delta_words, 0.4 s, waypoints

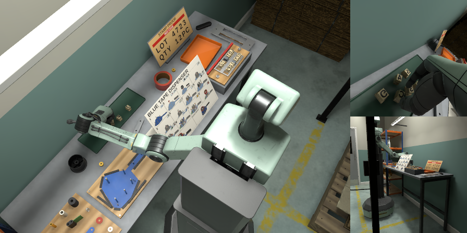R -390 1389 763, 1 100 2, 32 -2 95, 15, tips 19 32 149, 21 80 151, 8 53 90, -14 48 79. Base. Camera 2296, -2 87 50, 100 2 0

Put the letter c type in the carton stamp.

R left 3 down 16 away 1 open 1t500500500i499499500m500500500r500500500 B500500500
